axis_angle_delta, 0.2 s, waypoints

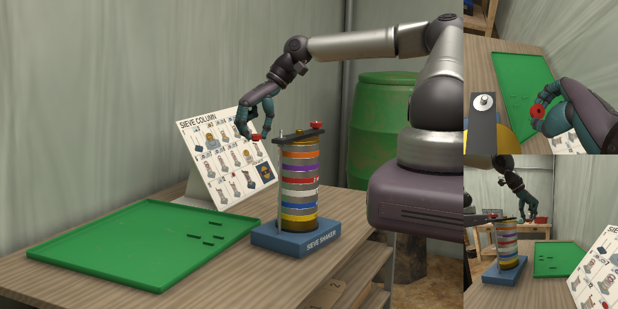R 530 -183 279, 0 2 -100, 74 67 1, 23, tips 15 26 124, 23 65 125, 6 63 125, -10 43 56, -22 42 51. Base. Camera -113 1058 551, 48 -84 -23, -87 -50 0

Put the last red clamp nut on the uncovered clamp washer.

position: -0.8 0.5 1.3; rotation: 0.00 0.00 1.00 13.0; gripper: 0.8; thumb: 0.1 1.6 -0.4; index: -0.1 -0.8 -0.2; middle: 0.1 -0.8 -0.3; ring: 0.0 0.0 0.0; little: 0.0 0.0 0.0
base: 0.0 0.0 0.0
